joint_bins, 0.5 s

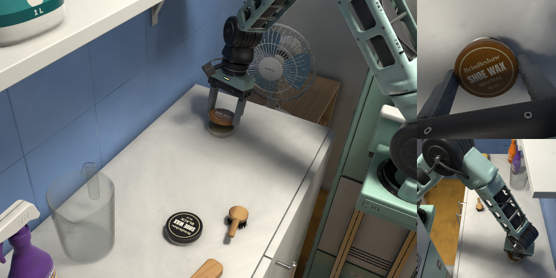R joints 101 36 -10 108 27 41 -118, 111 -593 51, 20 -4 -98, -22 -98 0, 75. Torso joints 653. Camera 1009 -213 725, -72 -33 -61, -46 88 6

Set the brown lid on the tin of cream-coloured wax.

122 135 118 127 143 127 114 139 128
